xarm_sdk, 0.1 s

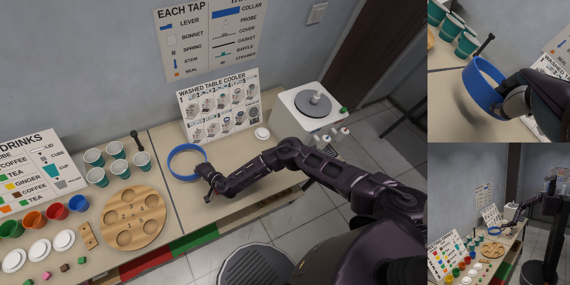R 571 -11 82, 39 1 -92, 92 1 39, 2, tips 13 32 104, 20 47 105, 6 47 106, -9 35 47, -18 35 43. Base. Camera 230 212 988, 40 -35 -85, -63 -77 2
arm.set_servo_cartesian([571.4, -10.7, 82.0, 157.3, -0.1, 90.6])
arm.set_gripper_position(22)
arm.move_thumb(12.7, 32.2, 104.0)
arm.move_index(19.9, 47.1, 105.2)
arm.move_middle(5.5, 46.5, 105.6)
arm.move_ring(-8.7, 35.0, 47.5)
arm.move_little(-18.2, 34.7, 43.0)
base.move(0.0, 0.0, 0.0)

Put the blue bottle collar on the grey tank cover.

arm.set_servo_cartesian([571.4, -10.6, 105.4, 156.9, -0.1, 89.6])
arm.set_gripper_position(0)
arm.move_thumb(14.6, 47.1, 98.0)
arm.move_index(18.3, 39.2, 102.3)
arm.move_middle(4.7, 37.8, 101.6)
arm.move_ring(-8.9, 35.1, 47.3)
arm.move_little(-17.9, 34.7, 43.0)
base.move(-0.1, -0.1, 0.0)
